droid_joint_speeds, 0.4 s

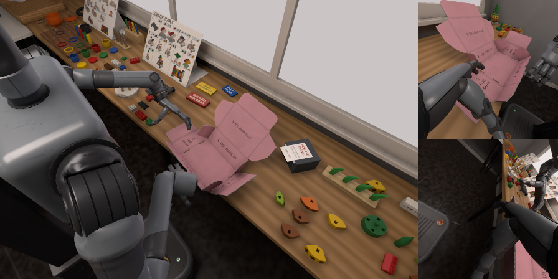R joints -18 32 -49 123 23 -56 -39, 276 -42 831, 10 -6 -99, 14 99 -5, 96, tips 17 -36 107, 32 130 106, 6 132 107, -20 131 104. L joints 6 53 -27 96 100 -63 -19, 408 211 878, -53 -44 -72, -74 66 14, 96, tips 17 36 107, 32 -130 106, 6 -131 107, -21 -131 104. Torso joints 798. Base. Camera 95 -462 1710, 39 48 -79, 78 -63 0

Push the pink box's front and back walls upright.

[0.01, -0.04, -0.02, -0.02, -0.03, 0.00, 0.02, 0.00, 0.000, 0.000, 0.000, 0.000, 0.000, 0.000, 0.000, 0.000, 0.000, 0.000, 0.000, 0.000, 0.06, -0.13, 0.02, -0.21, 0.13, 0.10, 0.84, 0.00, 0.000, 0.000, 0.000, 0.000, 0.000, 0.000, 0.000, 0.000, 0.000, 0.000, 0.000, 0.000, 0.000, 0.000, 0.000, 0.000]
